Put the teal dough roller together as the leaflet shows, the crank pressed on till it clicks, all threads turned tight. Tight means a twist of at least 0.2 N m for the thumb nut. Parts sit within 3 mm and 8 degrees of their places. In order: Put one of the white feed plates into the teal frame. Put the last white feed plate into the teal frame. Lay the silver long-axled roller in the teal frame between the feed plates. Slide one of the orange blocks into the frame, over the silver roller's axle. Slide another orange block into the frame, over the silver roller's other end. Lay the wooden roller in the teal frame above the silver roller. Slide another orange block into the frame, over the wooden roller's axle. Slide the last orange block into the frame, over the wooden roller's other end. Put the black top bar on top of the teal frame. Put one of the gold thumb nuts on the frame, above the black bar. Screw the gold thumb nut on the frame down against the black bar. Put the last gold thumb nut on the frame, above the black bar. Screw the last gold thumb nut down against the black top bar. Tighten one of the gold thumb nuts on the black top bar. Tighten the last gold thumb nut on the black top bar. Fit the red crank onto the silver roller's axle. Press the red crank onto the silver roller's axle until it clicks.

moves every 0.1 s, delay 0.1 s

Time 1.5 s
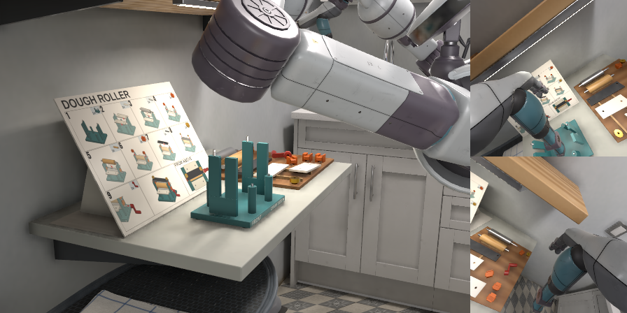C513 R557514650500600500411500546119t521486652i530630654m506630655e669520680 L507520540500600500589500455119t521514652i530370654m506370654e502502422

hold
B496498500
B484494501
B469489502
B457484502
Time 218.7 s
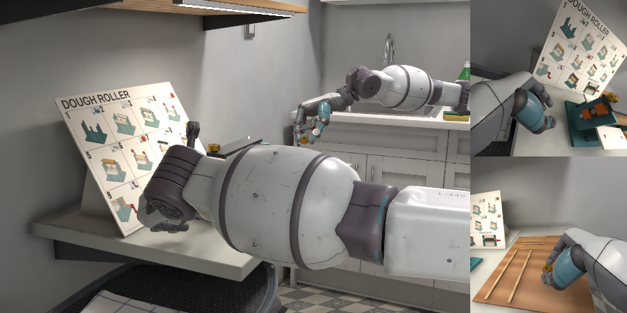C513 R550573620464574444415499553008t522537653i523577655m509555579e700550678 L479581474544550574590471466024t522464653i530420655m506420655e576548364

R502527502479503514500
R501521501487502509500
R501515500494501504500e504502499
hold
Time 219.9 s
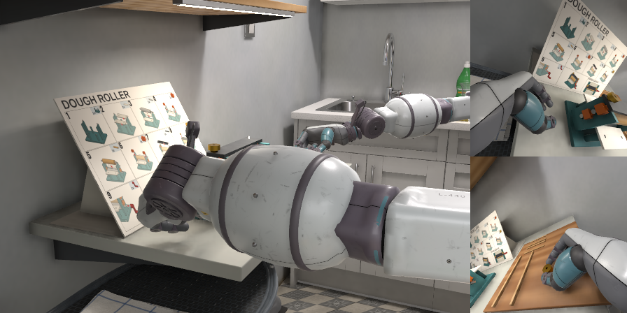C513 R551586620450546427417499556009t521537653i523578655m509555583e710555676 L479581474544550574589471466024t522464653i530420655m506420655e576548364

R500503500
R500502500
hold
hold
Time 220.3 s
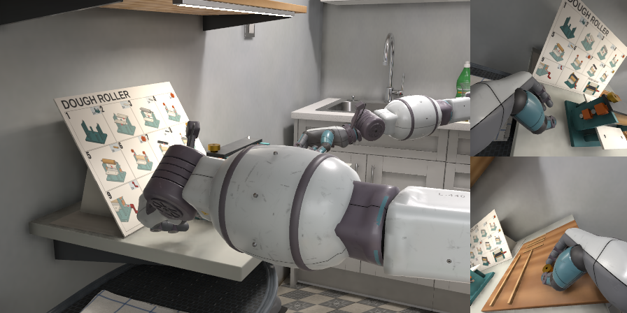C513 R551588620450546427417499556009t522537653i523578655m509555583e710556676 L479581474544550574589471466024t522464653i530420655m506420655e576548364

hold
Rt500502500i500498500
R500499500t499500500i500499500
Rt500499500i500501500
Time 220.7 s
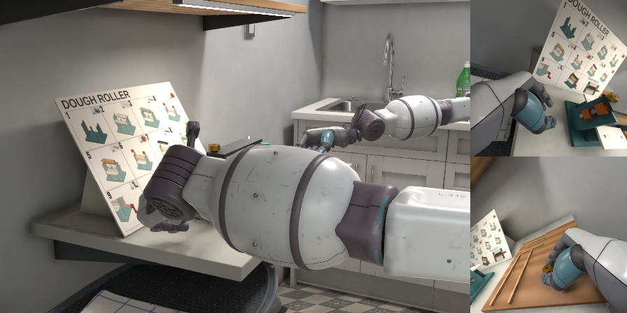C513 R551588620450546427417499556009t522537653i523578655m509555583e710556676 L479581474544550574589471466024t522464653i530420655m506420655e576548364

Rt500499500
Rt501499500i500501500
R500500500t501498500i500501500
Rt500495500i499505500
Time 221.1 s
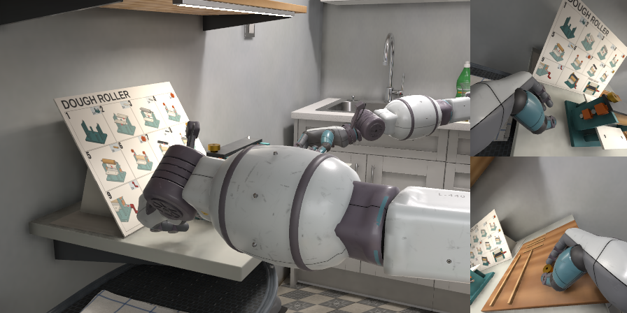C513 R551588620450546427417499556012t522535653i523579655m509555583e710556676 L479581474544550574589471466024t522464653i530420655m506420655e576548364

Rt500492500i499509499m500499504
Rt499493500m500498505
Rt499496500m500500504
R500498501t499500500i500501500m500500503
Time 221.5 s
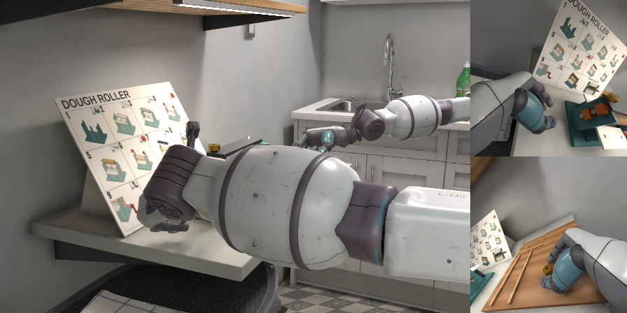C513 R551588620450546427417499556022t522528653i522587654m509554586e710556676 L479581474544550574589471466024t522464653i530420655m506420655e576548364

R503489504t500498500i500503500m500500505
R506478509502499498500t500494500i499506500m500500503
R506471510512495493500t500493500i499507500m500500503
R506470509521492488500
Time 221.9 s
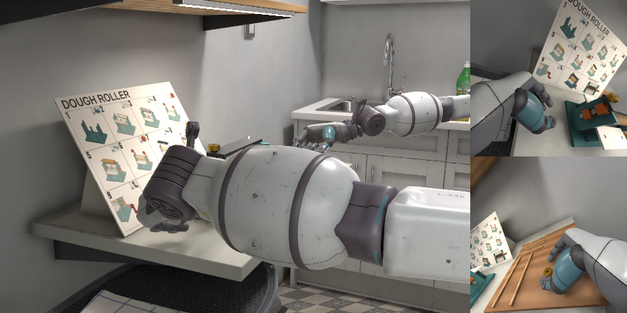C513 R552583622450547427417499556026t521526653i522591654m509554591e711553676 L479581474544550574589471466024t522464653i530420655m506420655e576548364

R505469506526490486500m500500502
R503470503528489486500
R498472494528489487500
R492477486529490488500e444488505
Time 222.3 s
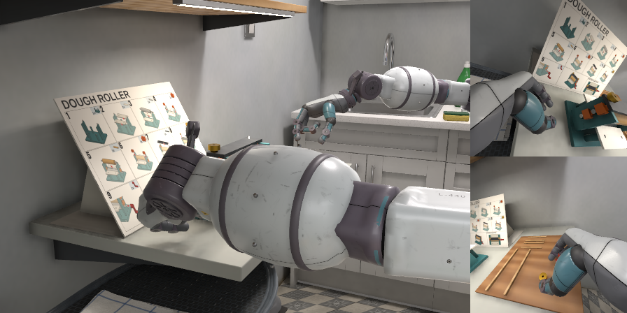C513 R555571626471578444410498544034t521521653i521595654m509554593e704547678 L479581474544550574589471466024t522464653i530420655m506420655e576548364

R486491481530490489500e438488503
R484506479529490490500e439491500
R488518483527491492500e449494497
R493522489524492494500
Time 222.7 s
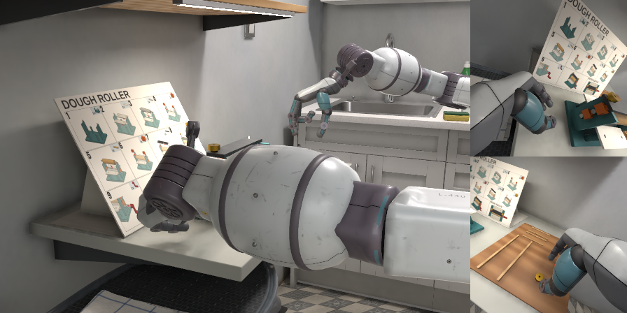C513 R552568620491597480404497528034t521521653i521595654m509554593e680543679 L479581474544550574589471466024t522464653i530420655m506420655e576548364

R497518495514496497500
R499514498505499499500
R500507500
hold
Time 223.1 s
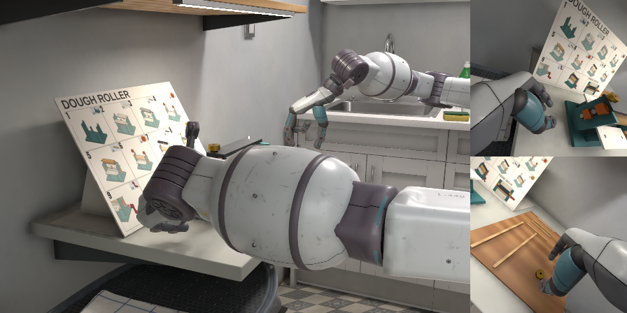C513 R550576619498600502402497521034t521521653i521595654m509554593e670543678 L479581474544550574589471466024t522464653i530420655m506420655e576548364

hold
hold
hold
R499510501t500504500i500497500
R499519502499500500500t500508500i500494500
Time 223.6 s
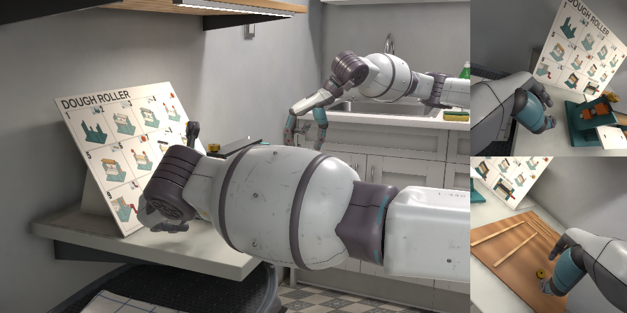C513 R550578619498600502402497521033t521521653i521595654m509554593e670544678 L479581474544550574589471466024t522464653i530420655m506420655e576548364

R499521502t500511500i501491500
R499517501t500511500i501489500
R500512500t500510500i501489500
R500508500t500509500i501489500
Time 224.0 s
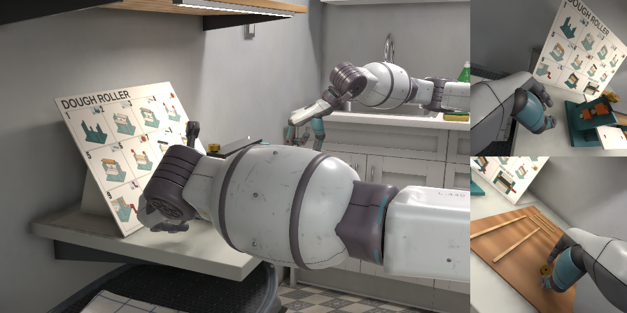C513 R549585619498600501402498521017t521533653i523585655m509554593e671547678 L479581474544550574589471466024t522464653i530420655m506420655e576548364

R500505500t500499500i500499500
R500502500t501502499i501497499m500500498
Rt501507497i501493497m500499496
Rt502511497i502489497
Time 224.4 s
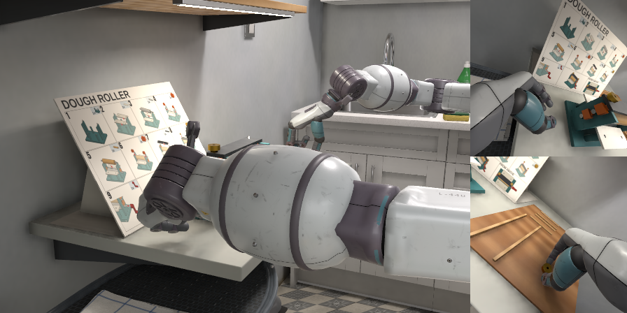C513 R549586619498600501402497521011t521536653i523580654m509554592e671548678 L479581474544550574589471466024t522464653i530420655m506420655e576548364

Rm500500496
Rt501511498i501490498m500500496
R500498500m500500496
R500488500t501511497i501489497m500500496
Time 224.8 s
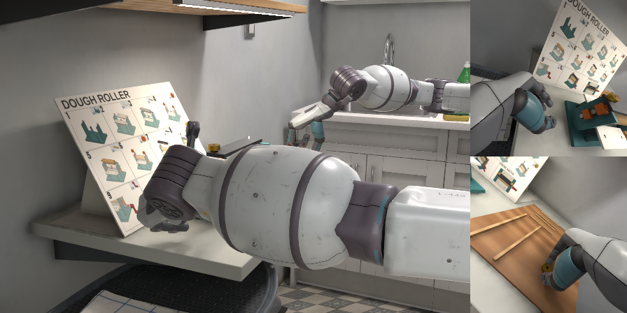C513 R549586619498600501402498521008t521538652i523578654m509554587e671548678 L479581474544550574589471466024t522464653i530420655m506420655e576548364

R499477498t501512497i502488497m500500496e495488500
R495466490m500500496e486483499
R490460481500499500500
R482460469500498500500t502512497m500501497
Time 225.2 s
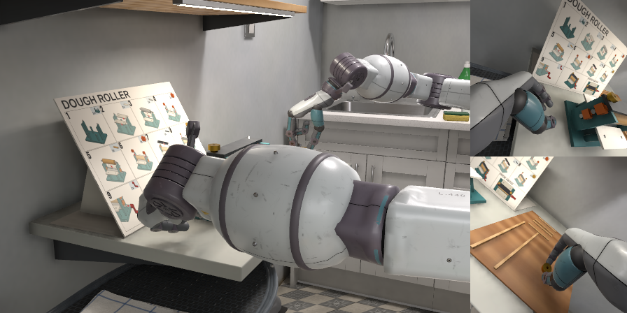C513 R548575616497600501402497521008t521538652i524578654m509554582e669544678 L479580474544550574589471466024t522464653i530420655m506420655e576548364

R477465460
R475467456501499500500e447481485
R475468454501498500500m500501499e448478482
R475468454500498500500e448479478
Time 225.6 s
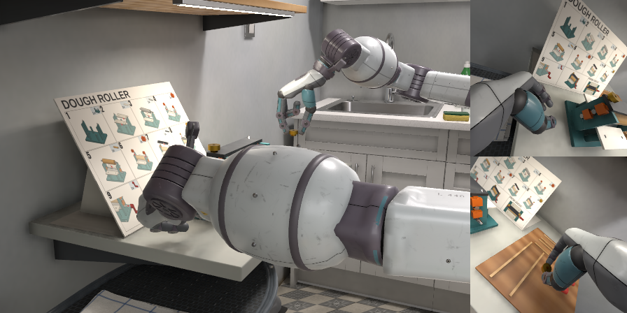C513 R538560599497600501402497519008t521538652i524578654m509555580e649537673 L479581474545550574589471466024t522464653i530420655m506420655e576548364

R475469454e451478476
R475470454500499501500
R474471453500498501500
R473475452e454480466
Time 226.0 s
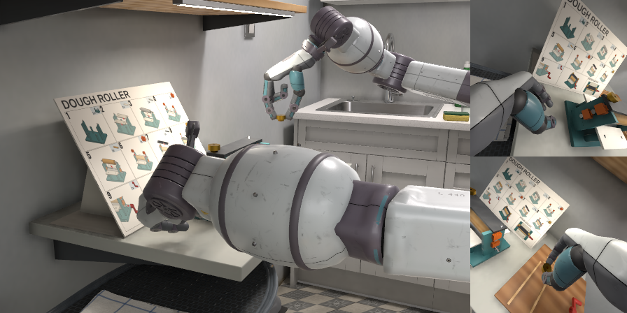C513 R527546579497600501401497516008t521538652i524578654m509555579e627527662 L479581474544550574589471466024t522464653i530420655m506420655e576548364

R473479451500498500500e457481465
R472485449e459484463
R472493448500499501500e461487461
R474501452500499501500
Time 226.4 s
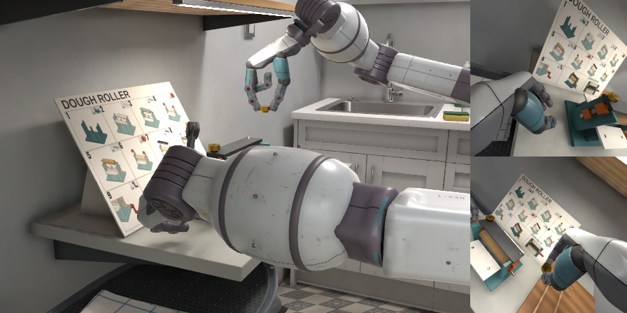C513 R515538557498600501401498514008t521538652i524578654m509555579e607519646 L479580474545550574589471466024t522464653i530420655m506420655e576549364

R478510459500499501500
R484516473500499501500
R491518487
R497516496
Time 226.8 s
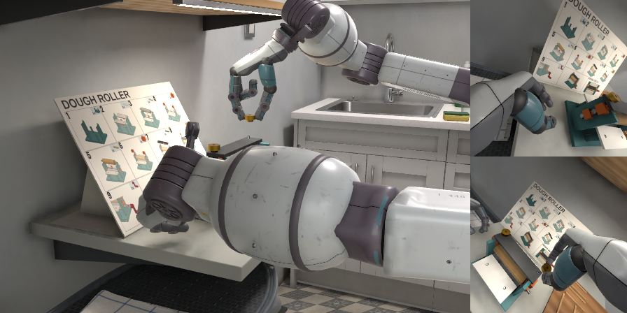C513 R507543541498600502401497513008t521538652i524578654m509555579e595518632 L479581474544550574589471466024t522464653i530420655m506420655e576548364

R500511499
R501506500
hold
hold
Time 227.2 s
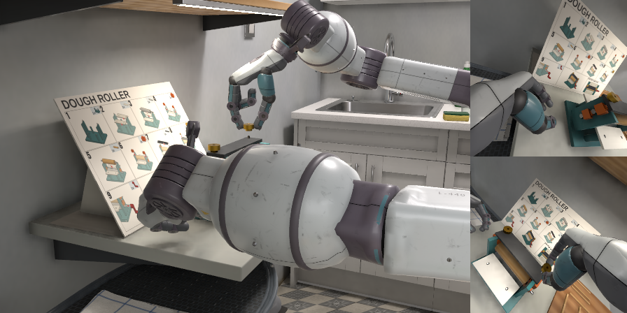C513 R506547541497600501401497513008t521538652i524578654m509555579e594522632 L479581474544550574589471466024t522464653i530420655m506420655e576548364

hold
R500502502499499500500
R500505502e502502503
R500506502e502501503
R500504500
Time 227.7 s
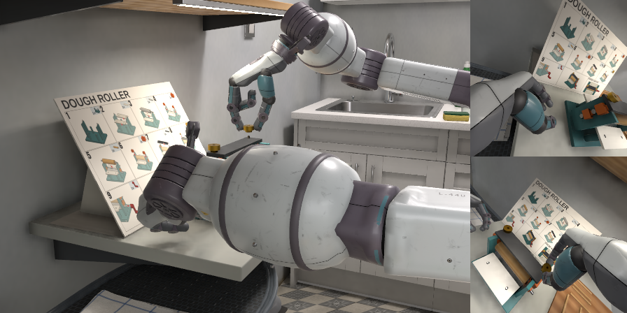C513 R506548541497600500401497512008t521538652i524578654m509555579e594523633 L479581474544550574589471466024t522464653i530420655m506420655e576548364

Rt503512497
hold
hold
hold
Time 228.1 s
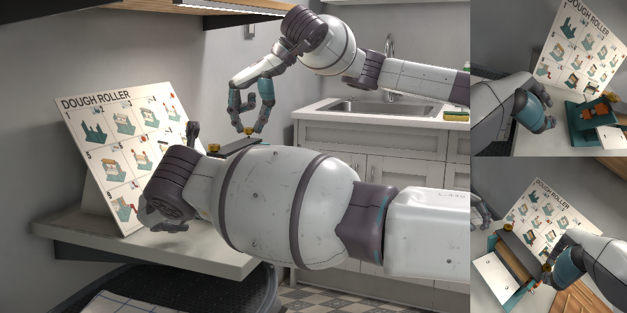C513 R506549541497600500401497512008t522538653i524578654m509555579e595523633 L479581474544550574589471466024t522464653i530420655m506420655e576548364

R500501500
R500502500
R500503500t502507499i501492498
Rt501504500i500495499
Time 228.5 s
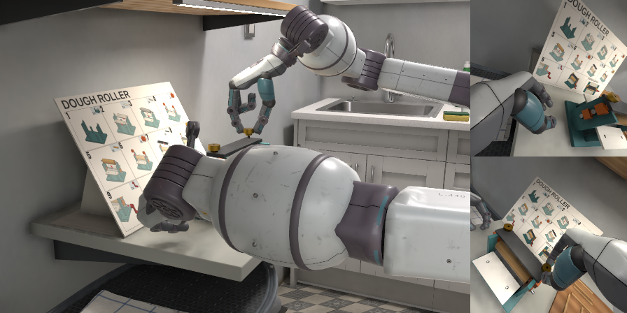C513 R506549541497600500401497512008t522538653i524578654m509555579e595523633 L479581474544550574589471466024t522464653i530420655m506420655e576548364

R500502500t501504499
hold
R500502500
hold
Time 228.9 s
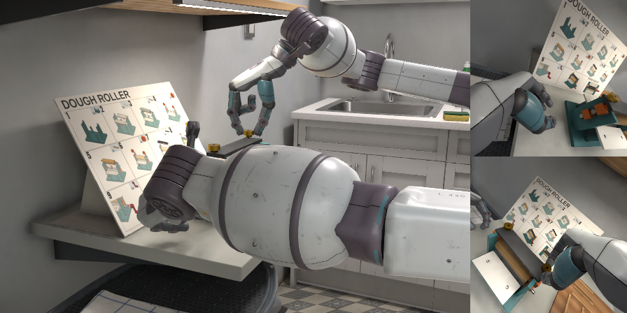C513 R506550541497600500401497512010t522537653i523579655m509555579e595524633 L479581474544550574589471466024t522464653i530420655m506420655e576548364

R500500500t501506499i501494498
Rt501507499i501493498
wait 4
R500500499t500507498
R500499499t500503499i500497499
Rt501500500i500501500
Rt501499500
hold
Rt500499500i500501500
